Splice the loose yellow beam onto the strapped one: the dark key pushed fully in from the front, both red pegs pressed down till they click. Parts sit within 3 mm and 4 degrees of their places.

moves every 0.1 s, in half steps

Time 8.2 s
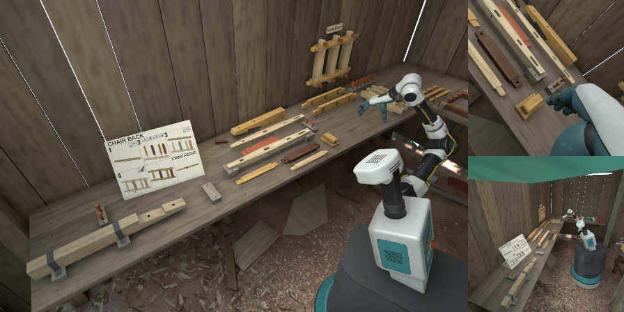C541 R656694531501600500419500559096t515488623i521606624m504606625r487607622l472604602e719704485

R500496497
R500492497
R501484496e500496503
R503476494501500501500e500490506
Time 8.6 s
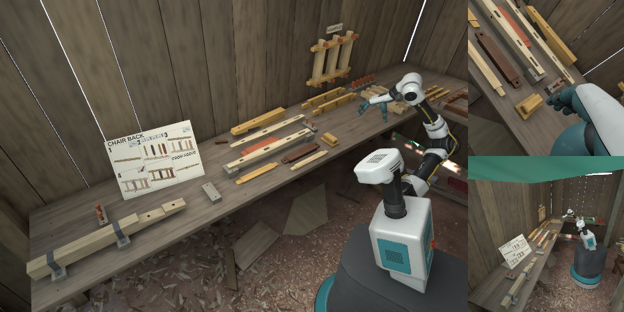C541 R656692531501600500419500559096t515488623i521606624m504606625r487607622l472604602e719703484

R503468494e500484511
R501462496e501472507
R501454496e504462507
R500448497e507448499
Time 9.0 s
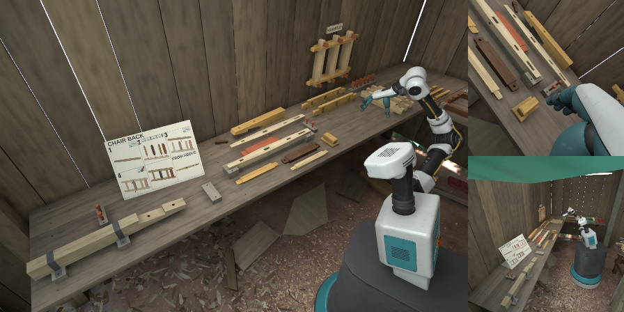C541 R657686531500600501419500559096t515488623i521606624m504606625r487607622l472604602e720696484

R499442499e513432487
R500436497e516414476
R499440496501500501500e513426484
R499446499e509444494
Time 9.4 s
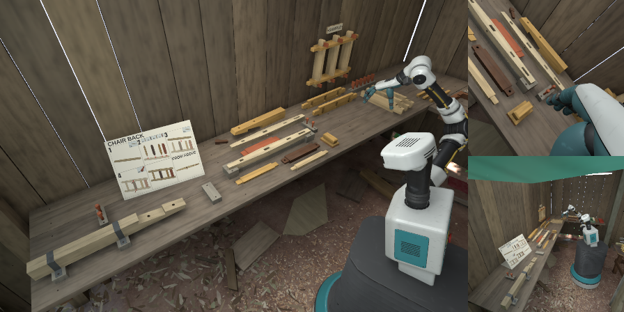C541 R657673530500600501419499559096t515488623i521606624m504606625r487607622l472604602e724679479

R499450499e507446496
R499454499e507450499
R500452497e507448496
R499454496e507452499
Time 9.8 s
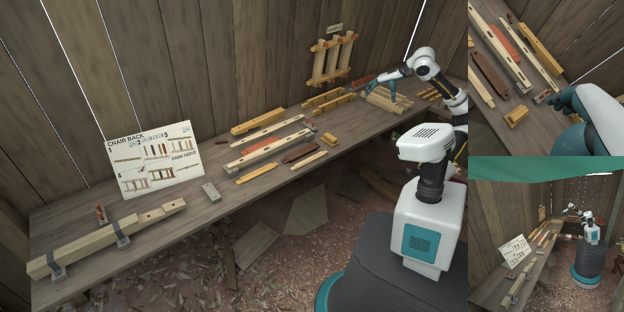C541 R657664531500600501419499559096t515488623i521606624m504606625r487607622l472604602e726667477

R500454497e507454499
R499454499e507448496
R499454499e507444493
R497456497e506454497
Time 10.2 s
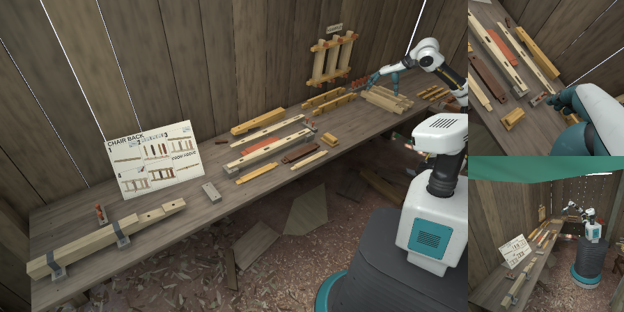C541 R657656531500600501419499559096t515488623i521606624m504606625r487607622l472604602e728655475

R499454496e506450497
R499454499e504448496
R499456499e504448496
R499456499e504450496
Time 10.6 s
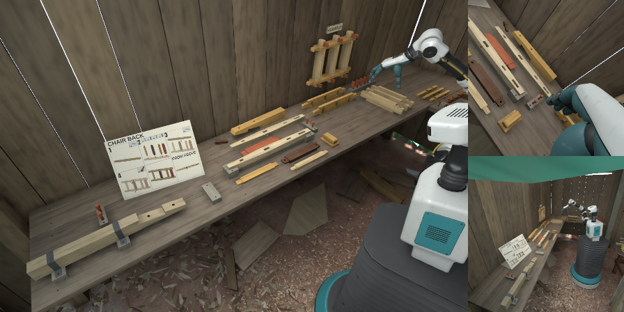C541 R657648531500600501419499559096t515488623i521606624m504606625r487607622l472604602e729643473

R499456499e503448494
R499458499e503454497
R497460497e503456497
R499462499e503460500
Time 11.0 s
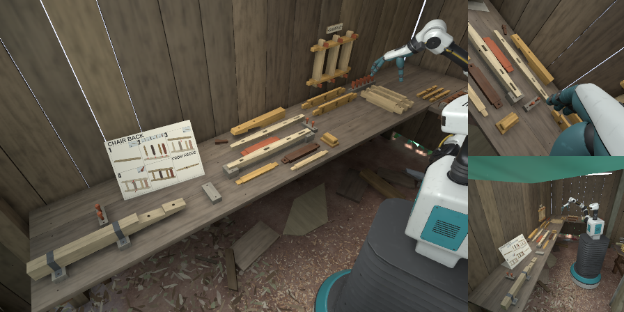C541 R657639531500600501419499559096t515488623i521606624m504606625r487607622l472604602e730632471

R497462500e501456499
R497462500e503458500
R497462497e503458500
R497460497500500500500e501458499
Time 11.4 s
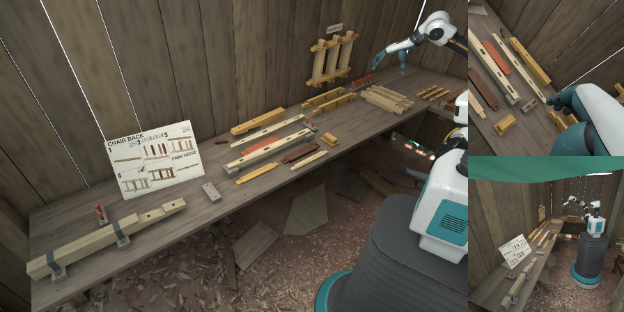C541 R657632531500600501419499559096t515488623i521606624m504606625r487607622l472604602e730622469

R497462497e501458501
R497462500e503460503
R497460500e501458501
R497458500e500456500
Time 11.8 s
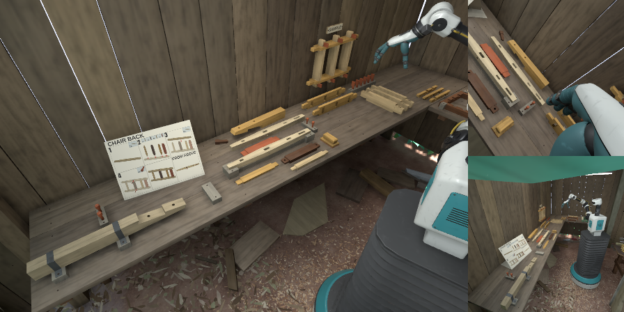C541 R657624531500600501419499559096t515488623i521606624m504606625r487607622l472604602e730612468

R497458497e500456500
R497462497e501462501
R496466499499500499500e500464503
R496462499e500460503
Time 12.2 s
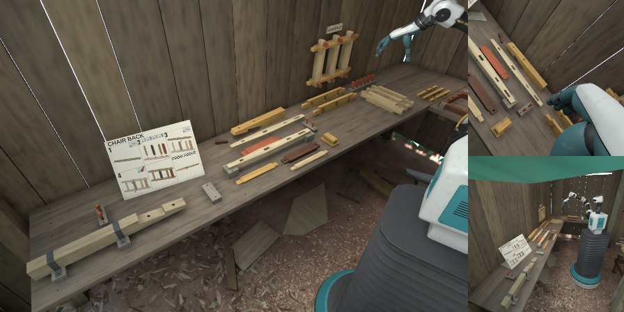C541 R657617531500600500419500559096t515488623i521606624m504606625r487607622l472604602e730603467

R497454500e501456501
R497458500e503464506
R496464499e506474511
R496474499e506486514
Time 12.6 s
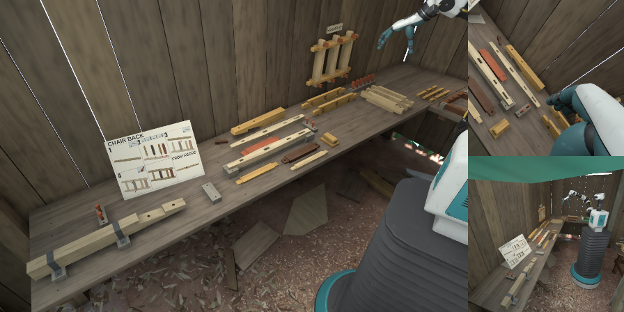C541 R657610531500600500419500559096t515488623i521606624m504606625r487607622l472604602e731594467

R496482499e504492510
R497490500e500498506
R496494499
hold
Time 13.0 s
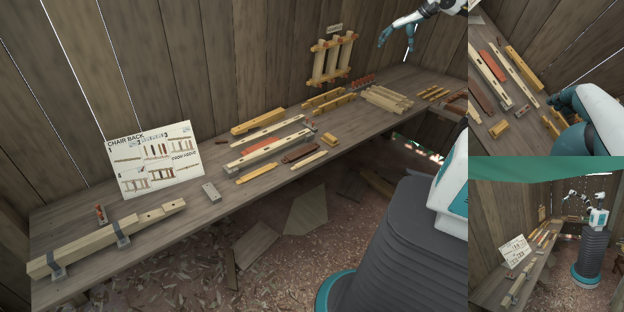C541 R657608531500600500419500559096t515488623i521606624m504606625r487607622l472604602e731592468

hold
hold
B501499501
B505496507
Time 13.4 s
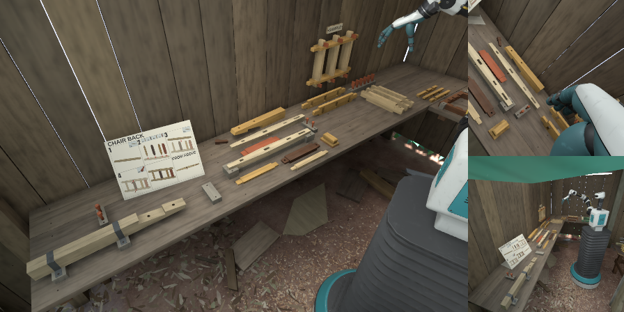C541 R656608531500600500419500559096t515488623i521606624m504606625r487607622l472604602e731592468

B513491516
B522485527
B531479538
B538474547
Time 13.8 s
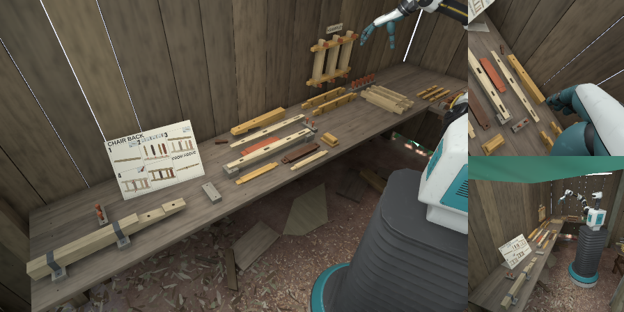C541 R638608543500600500414500551096t515488623i521606624m504606625r487607622l472604602e719591484

B543471553
B547469557
B549468560
B549468561
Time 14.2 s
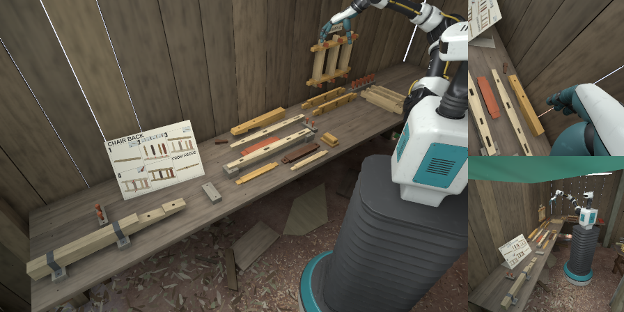C541 R599608561500600500406500535096t515488623i521606624m504606625r487607622l472604602e692591516

B547469559
B544471555
B539474549
B533477541
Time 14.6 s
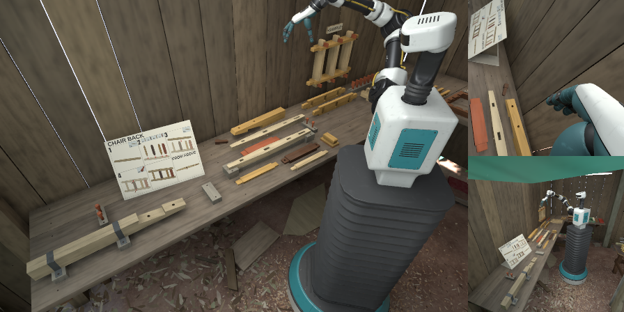C541 R561609571501600500402501519096t515488623i521606624m504606625r487607622l472604602e659591542

B525482531
B518488522
B508495510
hold
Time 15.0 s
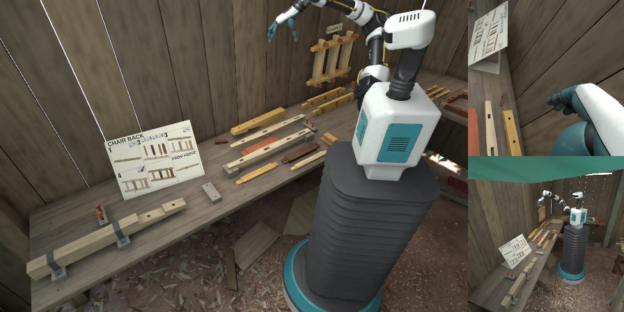C541 R548609573501600500401501514096t515488623i521606624m504606625r487607622l472604602e645591551

hold
hold
hold
hold
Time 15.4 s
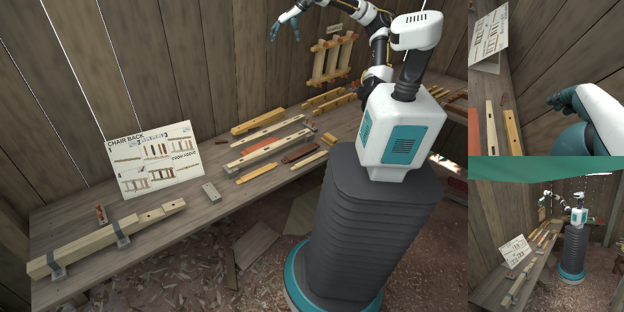C541 R550608572500600500401500514096t515488623i521606624m504606625r487607622l472604602e645592551

hold
hold
hold
hold
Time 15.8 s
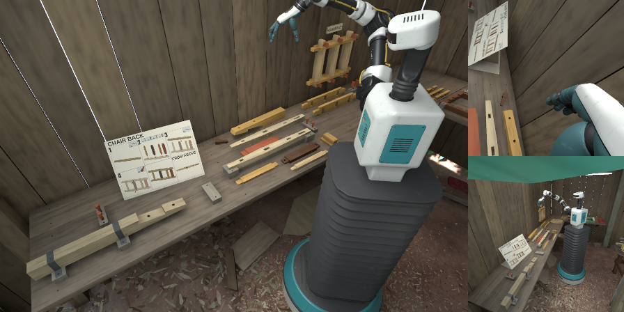C541 R549608572500600500401500514096t515488623i521606624m504606625r487607622l472604602e645592551

hold
R486514511500506500500t500508501i500493501m500492500r500492500l500494503
R473534527499512499500t500512501i500488501m500488500r500488500l500491505
R462556541497518497500t500512501i500486501m500488500r500488500
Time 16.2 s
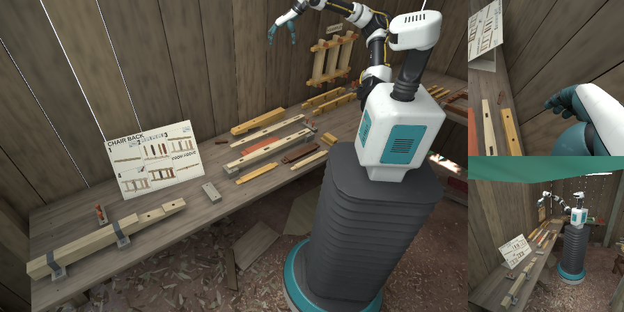C541 R547613576501600500402501519085t515497624i521596626m504597625r488597622l472598606e643594553

R457566551497522497500t500505500i500495500m500495500r500495500l501494503
R456576555499526499500t500505500i500496500m500495500r500495500l501498501
R462582555499526499500t500506500m500499500l500497501
R464588552500526500500t500517500i500492500m500496500l500498501
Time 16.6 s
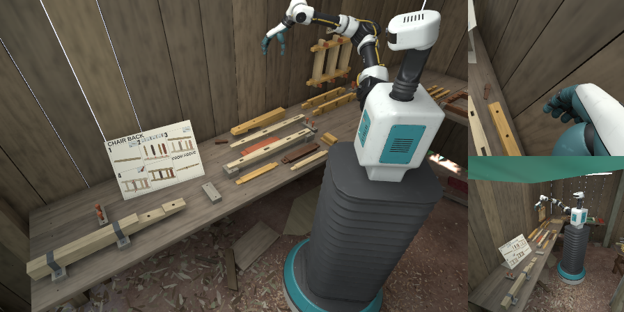C541 R538630587502600497407503536072t515504624i521590626m504592625r488591622l472593608e636603559

R467592549500528500500t500506500i500498500m500498500
R472594545500528500500t500496500i500501500
R477596542500526500500t500491500
R481598538500526500500
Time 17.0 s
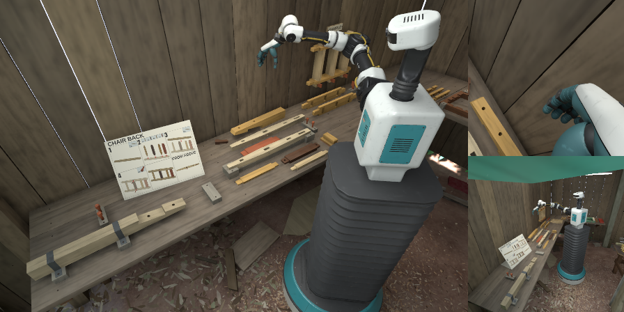C541 R533647596501600496414503551070t515505625i521589626m504590625r488591622l472592608e630617563

R487602535501526499500
R491602531503526500500
R497600525503522500500
R499580516501516501500
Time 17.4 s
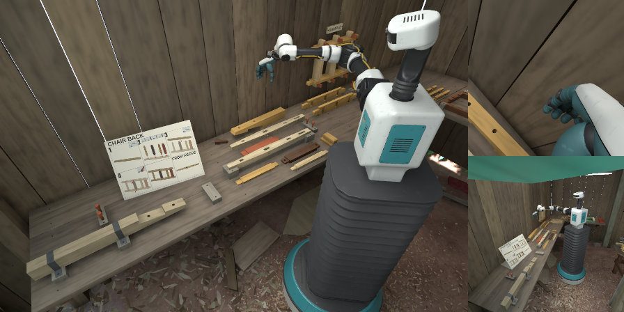C541 R531671604501600497425503567072t515504625i521590626m504590625r488591622l472592608e627629565

R503556508501510501500
R506542506503508500500e497572497
R503540503503508500500e486600491
R501548501500508500500
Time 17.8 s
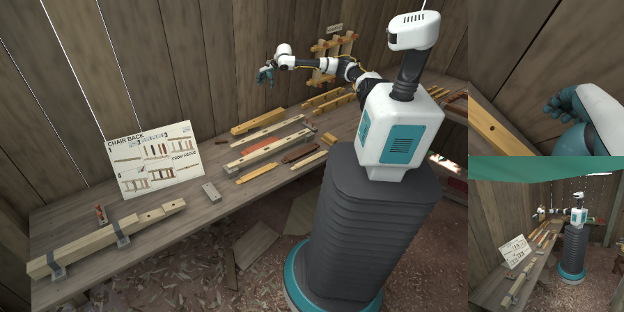C541 R532680605500600498429502571072t515503625i521590626m504590625r488591622l472592608e626643564

R503570503500510500500
R508594509503514500500
R511608506503514500500
R511608503503514500500
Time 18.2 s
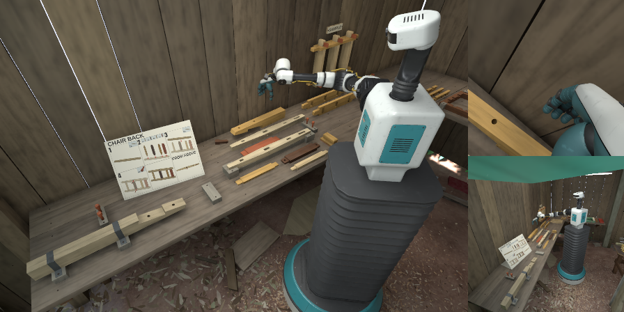C541 R533701607500600498436501577072t515503625i521590626m504590625r488591622l472592608e625658560

R511600503503512500500
R510588501503510500500
R508568500503508500500
R508546497501506499500
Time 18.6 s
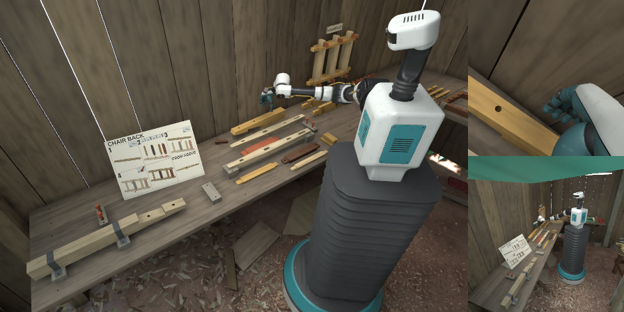C541 R535718608500600500442500581072t515503625i521590626m504590625r488591622l472592608e623673554

R506522497
hold
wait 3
R500494497
R500492497
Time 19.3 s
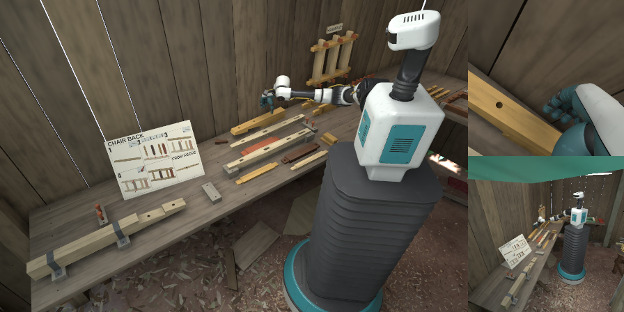C541 R536720608501600500442500582072t515503625i521590626m504590625r488591622l472592608e623675553

R500492497
hold
hold
R494510508501500501500
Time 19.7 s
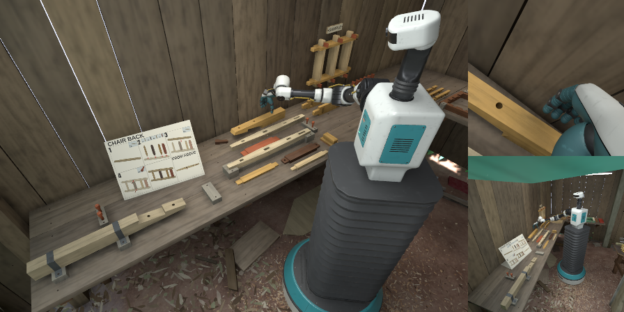C541 R535720608501600500442500582072t515503625i521590626m504590625r488591622l472592608e623674553

R487524521
R482540530
R480548531
R482558527
